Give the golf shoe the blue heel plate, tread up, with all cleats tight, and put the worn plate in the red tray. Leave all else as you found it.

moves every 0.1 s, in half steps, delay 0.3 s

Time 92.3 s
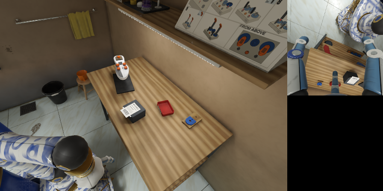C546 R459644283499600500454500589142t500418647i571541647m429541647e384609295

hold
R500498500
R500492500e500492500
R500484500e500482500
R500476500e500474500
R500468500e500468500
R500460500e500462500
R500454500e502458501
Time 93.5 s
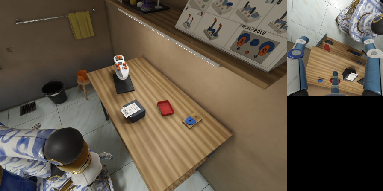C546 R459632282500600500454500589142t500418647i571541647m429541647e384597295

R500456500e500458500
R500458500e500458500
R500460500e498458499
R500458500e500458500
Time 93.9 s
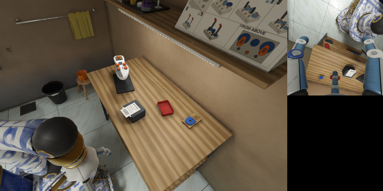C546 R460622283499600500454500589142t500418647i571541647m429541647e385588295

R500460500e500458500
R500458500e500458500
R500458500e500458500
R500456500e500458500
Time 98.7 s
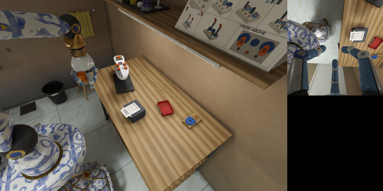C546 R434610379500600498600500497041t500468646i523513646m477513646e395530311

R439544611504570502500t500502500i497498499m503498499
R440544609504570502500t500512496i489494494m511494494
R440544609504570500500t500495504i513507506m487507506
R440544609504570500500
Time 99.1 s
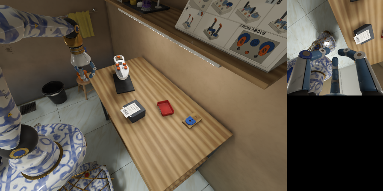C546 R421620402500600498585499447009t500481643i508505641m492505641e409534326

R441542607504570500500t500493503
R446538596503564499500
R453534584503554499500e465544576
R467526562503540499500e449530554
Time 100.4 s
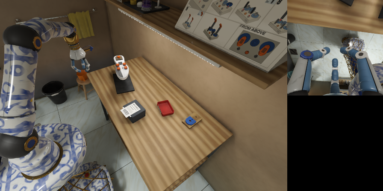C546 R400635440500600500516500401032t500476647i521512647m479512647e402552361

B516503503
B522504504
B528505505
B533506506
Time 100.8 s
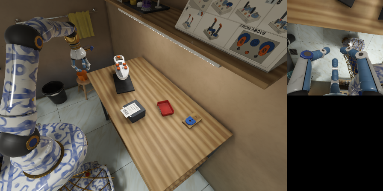C546 R403635442500600500517500401032t500476646i521512647m479512647e405551363

B538508507
B541508508
B544509508
B546509508
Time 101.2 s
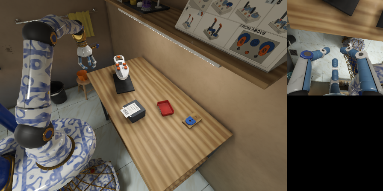C546 R411635451500600500518500402032t500476646i521512647m479512647e415551372

B547509509
B546509509
B545509508
B543509508
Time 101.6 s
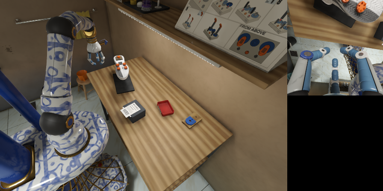C546 R423635464500600500521500402032t500476646i521512647m479512647e428552385

B540508508
B536507507
B531506505
B525505504
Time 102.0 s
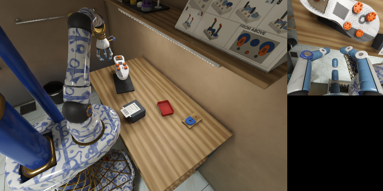C546 R434635477500600500523500403032t500476646i521512647m479512647e441552398

B519503504
B512502503
B506501501
hold
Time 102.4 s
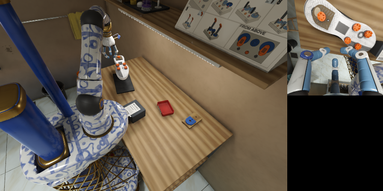C546 R440635485499600500525500403032t500476646i521512647m479512647e448552406

hold
R506502510500506500500
R515506524500512500500e485518519
R526510541500518500500e474532531
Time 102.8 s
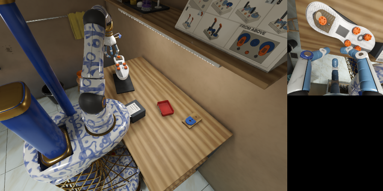C546 R441635486500600500525500403032t500476646i521512647m479512647e449552407

R532512551500524500500e470544543
R536514556500526500500e472556548
R533512552501526498500e473560547
R524510540501520498500e481552535
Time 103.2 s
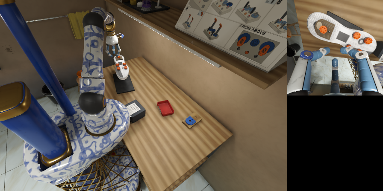C546 R446637494499600499512500401032t500476646i521512647m479512647e445558414

R515506526503512499500e488536523
R507502513e493516510
R503500504
hold
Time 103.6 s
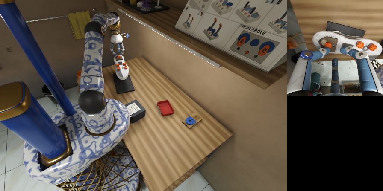C546 R451640503500600499497499400032t500476646i521512647m479512647e441570422

hold
hold
R494510508
R489522517e491530518
R489532521e489540521
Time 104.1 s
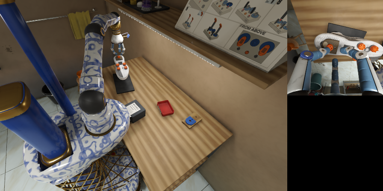C546 R452640503500600500497500400032t500476646i521512647m479512647e441570422

R490534519e491538518
R494532511
R498526504
R500514500
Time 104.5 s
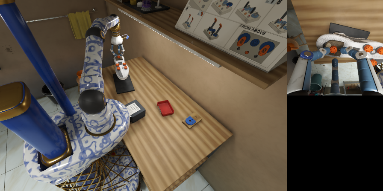C546 R449646507500600500497500400032t500476646i521512647m479512647e439578426

hold
hold
hold
hold
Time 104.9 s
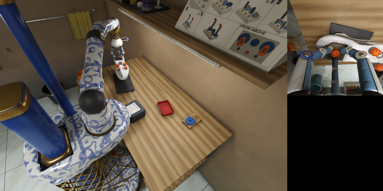C546 R449649508500600500497500400032t500476646i521512647m479512647e439579427

Rt500505500i495497500m505498500
hold
R501500498t500505500i495497500m505497500
R501500498500502500500t500505500i495497500m505497500
R500500500t500505500i495497500m505497500
Rt500501500i498499499m502499499
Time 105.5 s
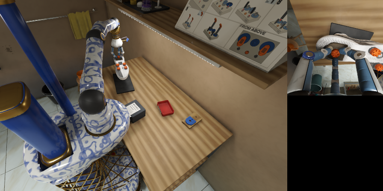C546 R449649507500600500497500400023t500481647i516509647m483510647e439579427

Rt500507497i489494494m511494494
R500502500500496500500t500514492i479488487m520488487
R500500500500480500500t500520489i474485482m526485482
R500500500498462499500
R500500500498452499500t500518490
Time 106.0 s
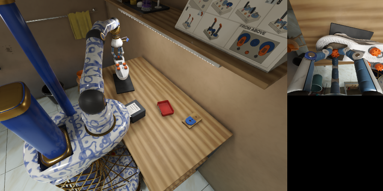C546 R449649507500600500496500400018t500483647i515508647m485509647e439579427

R500500500500446500500
R500500500500440500500m525487483
R500500500500436500500
R500500500500428500500
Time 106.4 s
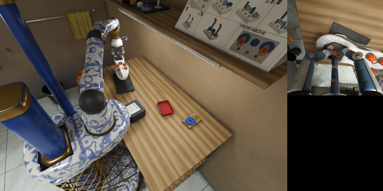C546 R449649507500600500525499403016t500484646i513508646m485507646e440579427

R500500500500418500500
R500500500498404499500
R500500500498390499500m526488484
R502500501498384499500
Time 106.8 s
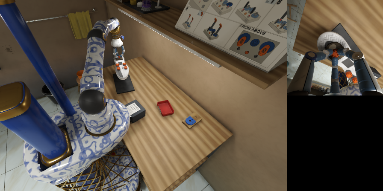C546 R449649507500600500569500428016t500485646i513508646m485507646e442578427

R503500499498384499500
R503500499498384499500
R503502499497384501500
R502502501497384501500
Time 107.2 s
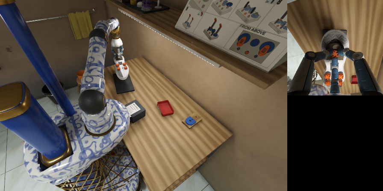C546 R449649508501600500600499501016t500485646i513508646m485507646e444578427

R502502501498384499500
R503502499500386500500
R503502499498386499500
R504502502498384499500
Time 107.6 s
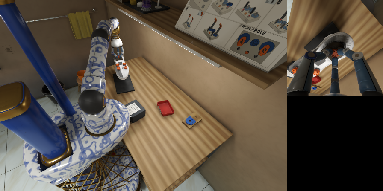C546 R449649507500600500564500577016t500484646i513508646m485507646e447578427

R504502502498384499500
R504502502498384499500
R502502501498384499500i476486484m525489484
R504502502498384499500
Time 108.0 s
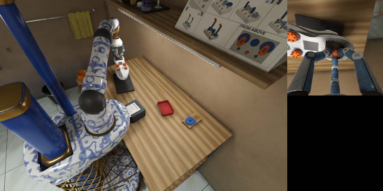C546 R449649507500600500483500599016t500484646i514507646m486507646e450577426

R504502502498384499500
R504502502498384499500
R502502501498384499500
R502502501501384498500
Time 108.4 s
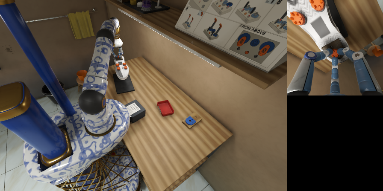C546 R449649507500600500414500551016t500484646i514507646m486508646e453578427

R502502501501384498500
R502502501498384499500
R502504501498384499500
R502504501498384499500
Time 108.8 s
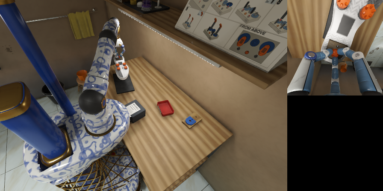C546 R449649507500600500405500467016t500484646i514507646m486508646e456578426

R502504501498392499500
R502504501500432500500
hold
hold
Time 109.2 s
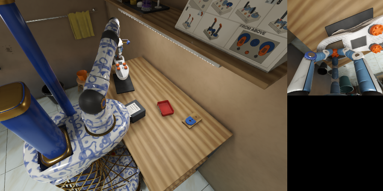C546 R449649507500600499463499407016t500484646i514507646m486508646e458580427

hold
Rt500510495i487493493m513494493
R502502501500506500500t500499500i499500500m501500500
R502502501500508500500i501500500m499500500
R500502500501516498500t500498500i501500500m499500500
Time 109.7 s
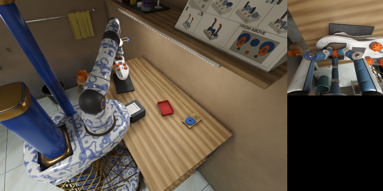C546 R449649507500600500483500402016t500484646i514507646m486508646e458580427

R500502500501552498500t500498500i501500500m499500500
R500502500500592500500t500497500i502501500m499501500
R499500502502610501500t500494500i506504499m495502499
R500500500502612501500t500495500i506505499m495503499
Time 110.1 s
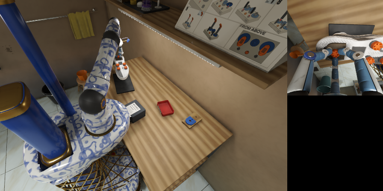C546 R449649507500600500472500404020t500482646i515508647m483510647e458580427

R498500499502610501500i505504500m496502500
R500498500502610501500i502501500m499501500
R500498500502612501500
R500498500502612501500i499499500
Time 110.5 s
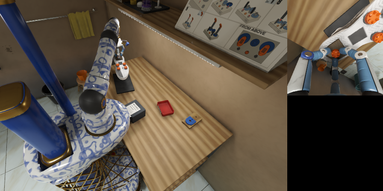C546 R449649507500600500412500453032t500476646i521512646m479512646e455579427

R500500500502610501500
R501500498502610501500
R499500497502612501500
R500498500502612501500
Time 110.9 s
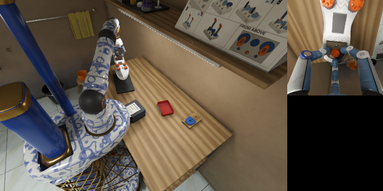C546 R449649508500600500406500534033t500476646i522512646m479512646e453578426

R500500500499610502500
R501500498499610502500
R501500498502612501500
R500500500503610499500
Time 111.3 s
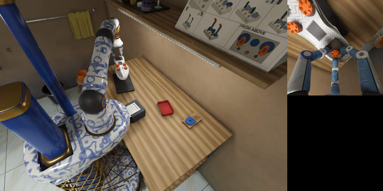C546 R449649508501600500461500592033t500476646i521512646m479513646e450578427

R500500500502610501500
R500500500502612501500
R500498500502612501500
R500498500502610501500
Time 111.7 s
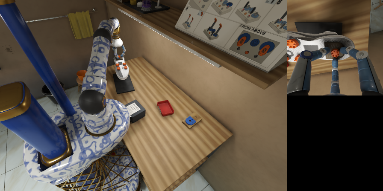C546 R449649507500600500542500591033t500476646i521512646m479513646e448577426

R500500500502610501500
R501502498502610501500
R500500500500610500500
R500500500500612500500
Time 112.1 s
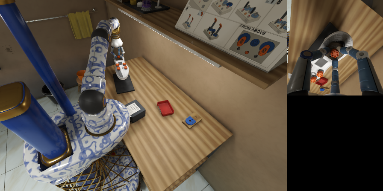C546 R449649508500600500595500530033t500476646i521512646m479513646e445577427

R500500500502612501500
R499500497503610499500
R500498500503610499500
R500500500502604501500
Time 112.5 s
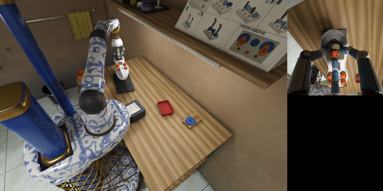C546 R449650508500600499586500450033t500476646i521512646m479513646e442578427

R500500500500566500500
R500500500500524500500
hold
hold
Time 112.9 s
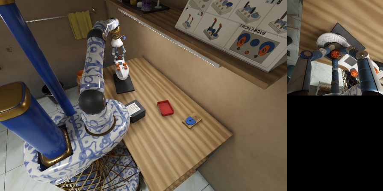C546 R449650507500600500527500404033t500476646i521512646m479513646e440578427

R500498500500498500500t500502500i498499500m502499500
Rt500504500i497498500m504498500
Ri497498500
Rt500504500i496498500m504498500
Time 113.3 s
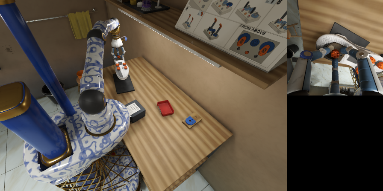C546 R449650508500600500524500403032t500476646i521512646m479512646e440579427

Rt500504500m504498500
Ri496498500m504498500
Rt500504500i496498500m499500500
R500498500500492500500t500502499i496498498m504497498
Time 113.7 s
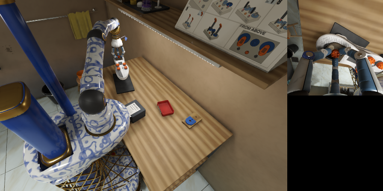C546 R449650508500600500524500403022t500482646i517509646m483510646e440579427

R500500500500454500500t500508496i489494494m512492493
R498500499500412500500t500512494i485491491m518490491
R500498500498392499500t500512494i485490490m518491490
R500500500498388499500t500513493i483489489m519491489
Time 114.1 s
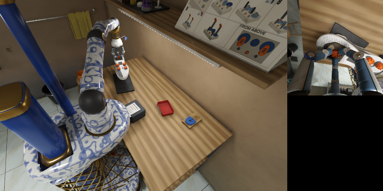C546 R449650508500600500537500407019t500483646i515509646m484509646e441578427

R500500500498386499500t500514492i481489488m521490487
R500500500498386499500t500515492i480488487m522489486
R500500500500388500500
R502500501500388500500
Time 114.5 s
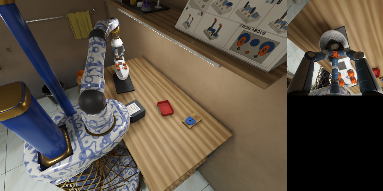C546 R449649507500600500594500465017t500485645i514508645m485508646e443578427

R502500501498388499500
R502500501498386499500
R502500501498386499500
R502500501498388499500i482488488m523491487
